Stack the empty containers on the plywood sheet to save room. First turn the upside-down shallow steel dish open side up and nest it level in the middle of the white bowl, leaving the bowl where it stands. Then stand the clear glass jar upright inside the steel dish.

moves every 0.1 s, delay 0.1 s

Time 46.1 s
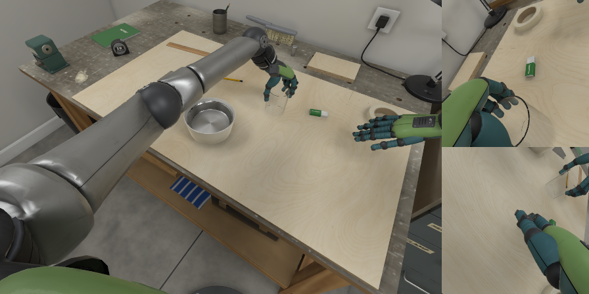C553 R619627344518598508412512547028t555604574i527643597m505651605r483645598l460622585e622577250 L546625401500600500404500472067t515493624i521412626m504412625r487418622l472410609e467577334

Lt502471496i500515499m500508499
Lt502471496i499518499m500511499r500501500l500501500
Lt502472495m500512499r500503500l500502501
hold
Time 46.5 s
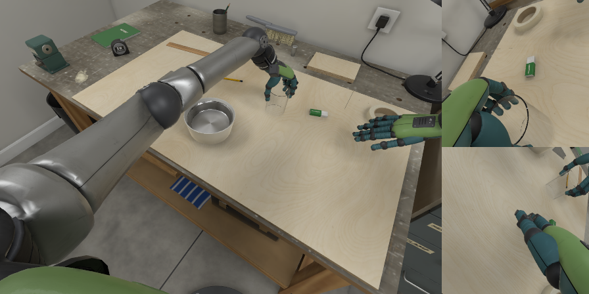C553 R619627344518598508412512547028t555604574i527643597m505651605r483645598l460622585e622577250 L546626401500600500404500472063t515490625i521412626m504412625r487416622l472411609e467577334

hold
L499495500l500499500
L498488499
L494478498500499500500e485493506
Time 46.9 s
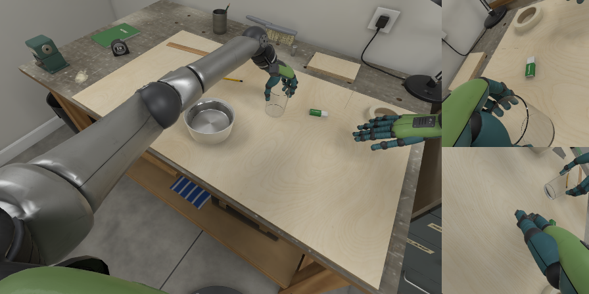C553 R619627344518598508412512547028t555604574i527643597m505651605r483645598l460622585e622577250 L545623401500600500404500472063t516490624i521412626m504412625r487418622l472412610e466576334

L489470496
L480468492500498500500
L473471489500496500500
L464475486500494500500
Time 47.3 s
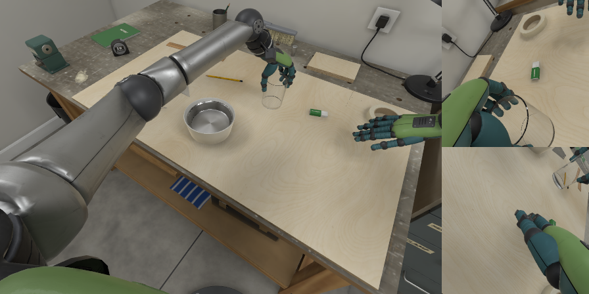C553 R619627344518598508412512547028t555604574i527643597m505651605r483645598l460622585e622577250 L539612398500600500405500469063t516490624i521412626m504412625r487418622l472412610e457574336

L458478484499494500500
L455482483499494500500
L455486483499493500500
L454492482499493500500e449498489
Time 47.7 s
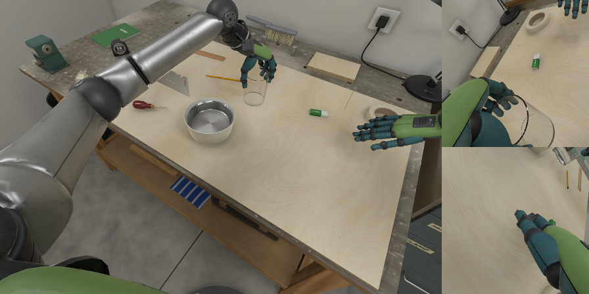C553 R619627344518598508412512547028t555604574i527643597m505651605r483645598l460622585e622577250 L522603391500600501408500460063t516490624i521412626m504412625r487418622l472412610e436575336

L453497482499494500500
L453500482499494500500
L453503483499494500500
L459507485499495500500
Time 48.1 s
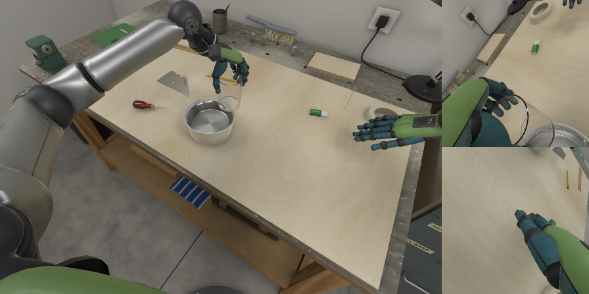C553 R619627344518598508412512547028t555604574i527643597m505651605r483645598l460622585e622577250 L499603382500600500413500451063t516490624i521412626m504412625r487418622l472412610e409575327

L467512488499496500500
L480518492t500472495
L490523496500499500500
L496523498500499500500
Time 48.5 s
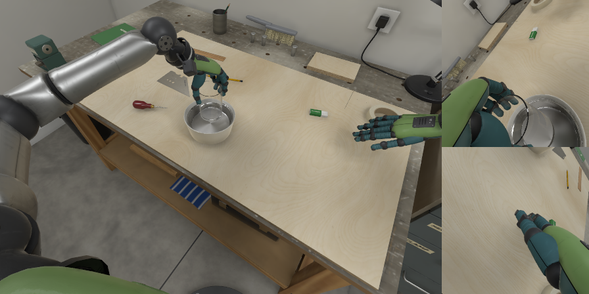C553 R619627344518598508412512547028t555604574i527643597m505651605r483645598l460622585e622577250 L489609379500600500415500447063t515490624i521412626m504412625r487418622l472412610e400575321

L498520500r500504500
L500515501
L501511500
L500506500
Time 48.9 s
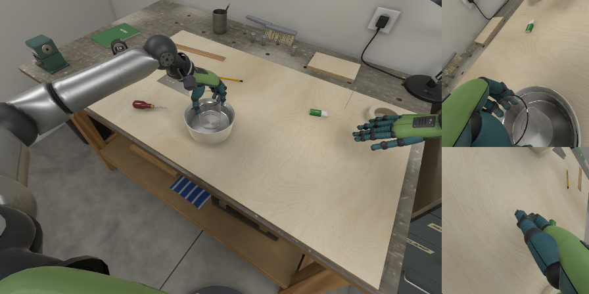C553 R619627344518598508412512547028t555604574i527643597m505651605r483645598l460622585e622577250 L489617378500600500415500447063t515490624i521413626m504412625r487419622l472412610e399577319

L500503500r500501500
hold
hold
Lt500485499i500509500m501506500
Lt501500500i500501500m500501500r500501500l500499500
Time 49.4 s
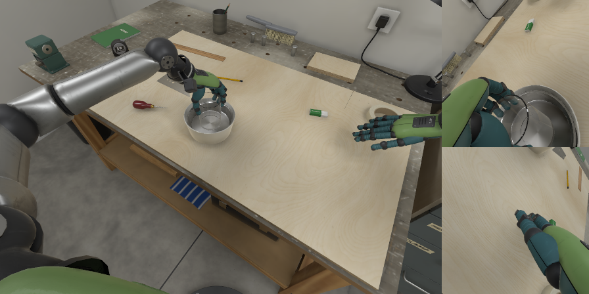C553 R619627344518598508412512547028t555604574i527643597m505651605r483645598l460622585e622577250 L489618378500600500415500447063t515490624i521413626m504412625r487419622l472412610e399578319

L500502500t500501500i500499500m500499500r500499500
Lt500501500i500498500m500498500r500498500l500498499
Lt500501500i500497500m500497500r500497500l500498499
Lt500501500i500497500m500497500r500496500l500497499
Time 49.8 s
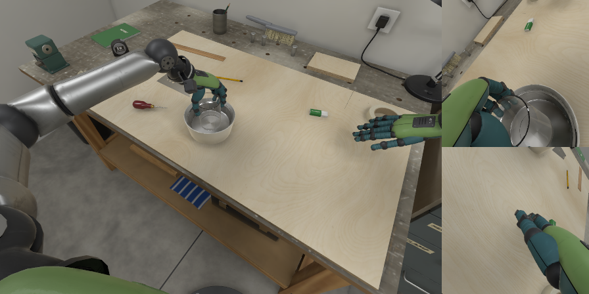C553 R619627344518598508412512547028t555604574i527643597m505651605r483645598l460622585e622577250 L489618378500600500415500447068t515493624i521411626m504411625r487418622l472411609e399578319

Lt500511500i500492500m500492500r500487500l500493498
Lt500513500i500489500m500489500r500484500l500490496
Lt500510500m500492500
Li500498500m500498500l500496498
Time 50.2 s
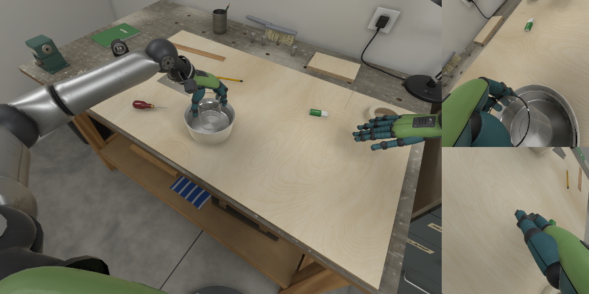C553 R619627344518598508412512547028t555604574i527643597m505651605r483645598l460622585e622577250 L489618378500600500415500447091t515505624i521399626m504400625r487402622l472401605e399578319

Li500503500
Li500502500
hold
hold
L500493500
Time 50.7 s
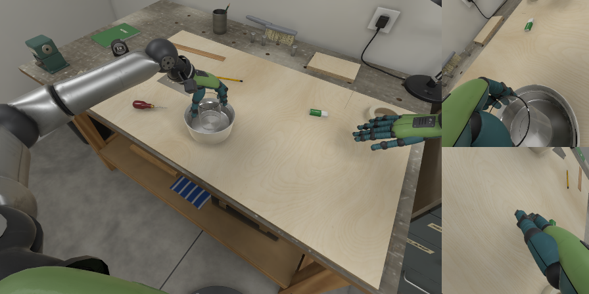C553 R619627344518598508412512547028t555604574i527643597m505651605r483645598l460622585e622577250 L489618378500600500415500447090t515506625i521401626m504401625r487400622l472401605e399578319

L500485500
L500474500
L500465500
L499458500e501484507
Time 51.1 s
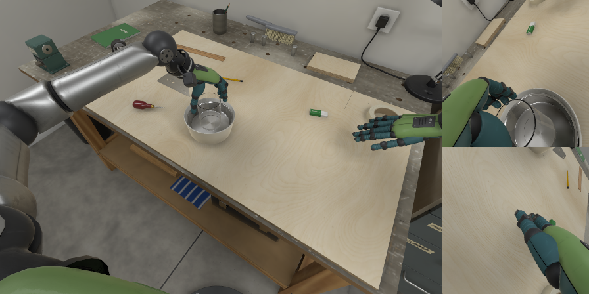C553 R619627344518598508412512547028t555604574i527643597m505651605r483645598l460622585e622577250 L489612378500600500415500447090t515506625i521401626m504401626r487400622l472401605e399576320

L499457500
L500465500
L501476500
L500488500
